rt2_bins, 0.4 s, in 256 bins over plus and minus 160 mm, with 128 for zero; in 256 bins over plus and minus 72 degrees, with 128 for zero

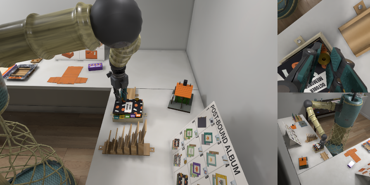R 634 -280 936, 0 0 -100, 99 -12 0, 21. Base. Camera 178 -928 1603, 52 58 -63, 73 -68 -1

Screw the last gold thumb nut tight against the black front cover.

0 128 128 128 128 128 49 216 128 128 128
